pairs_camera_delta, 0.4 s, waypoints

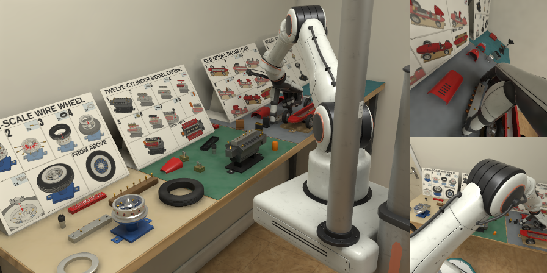R 334 -95 1825, 4 92 38, 61 -33 72, 98, tips 21 -15 175, 22 147 177, 9 62 105, -14 57 94, -31 56 85. Base. Camera 641, -5 -92 -38

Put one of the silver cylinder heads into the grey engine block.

position x=-1 y=-2 z=-3 rotation rx=+0.2 ry=+0.2 rz=-0.4 grip=-8 thumb thumb_x=+0 thumb_y=+9 thumb_z=+1 index index_x=+0 index_y=-3 index_z=+0 middle middle_x=+0 middle_y=+0 middle_z=+0 ring ring_x=+0 ring_y=+0 ring_z=+0 little little_x=+0 little_y=+0 little_z=+0 | base forward=+0 left=+1 turn_left=+0.0
